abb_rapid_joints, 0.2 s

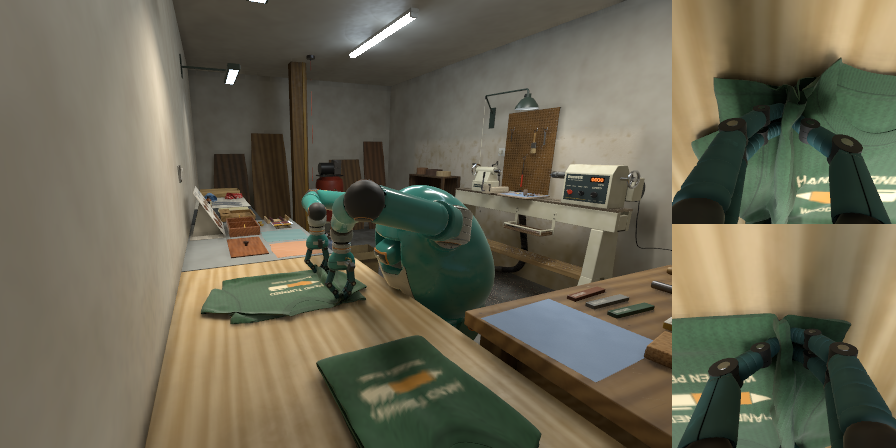R joints 81 84 -53 144 -91 89 80, 333 -227 20, 1 -1 -100, -100 0 -1, 5, tips 0 -11 145, 12 11 146, -12 11 147. L joints 130 45 -97 128 -85 67 108, 333 22 20, 1 0 -100, 100 0 1, 3, tips 0 14 145, 12 -5 147, -12 -7 146. Torso joints 386. Base. Camera 712 940 474, -36 -91 -21, -93 37 0
T_ROB_R: MoveAbsJ [81.1,83.9,-52.6,143.8,-90.8,88.6,80.1], vmax, fine, tool0;
T_ROB_R: g_MoveTo 4.8;
T_ROB_R: Set_thumb [0.0,-11.0,144.8];
T_ROB_R: Set_index [11.5,10.8,146.4];
T_ROB_R: Set_middle [-11.5,10.9,146.5];
T_ROB_L: MoveAbsJ [130.2,44.6,-97.1,128.3,-84.8,66.8,108.2], vmax, fine, tool0;
T_ROB_L: g_MoveTo 3.4;
T_ROB_L: Set_thumb [0.0,14.2,145.3];
T_ROB_L: Set_index [11.5,-5.4,147.1];
T_ROB_L: Set_middle [-11.5,-7.1,146.3];
Set_torso [386.0];
Set_base [0.0,0.0,0.0];

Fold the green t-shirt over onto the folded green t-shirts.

T_ROB_R: MoveAbsJ [80.8,83.9,-52.9,143.7,-91.3,88.5,80.0], vmax, fine, tool0;
T_ROB_R: g_MoveTo 0.0;
T_ROB_R: Set_thumb [0.0,12.5,131.7];
T_ROB_R: Set_index [11.5,-9.0,137.0];
T_ROB_R: Set_middle [-11.5,-9.3,137.2];
T_ROB_L: MoveAbsJ [130.0,44.6,-97.4,128.1,-85.0,66.7,108.0], vmax, fine, tool0;
T_ROB_L: g_MoveTo 0.0;
T_ROB_L: Set_thumb [0.0,-11.4,131.4];
T_ROB_L: Set_index [11.5,16.8,135.4];
T_ROB_L: Set_middle [-11.5,12.0,136.1];
